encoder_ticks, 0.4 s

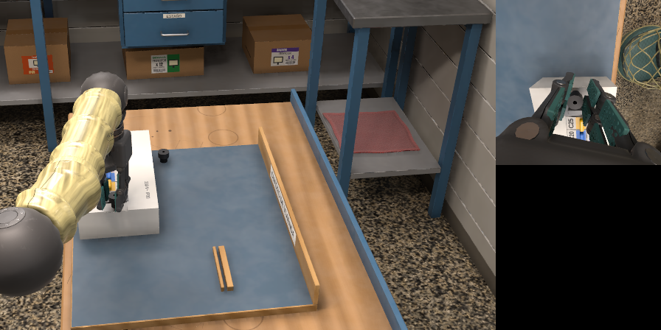R joints 109 56 76 120 -81 -86 -172, 629 -226 127, 0 0 -100, -82 58 0, 24. Torso joints 605. Camera 260 -1454 1050, 40 73 -55, 89 -46 4
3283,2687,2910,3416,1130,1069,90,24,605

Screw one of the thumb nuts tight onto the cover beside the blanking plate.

3283,2688,2906,3423,1126,1071,96,16,605
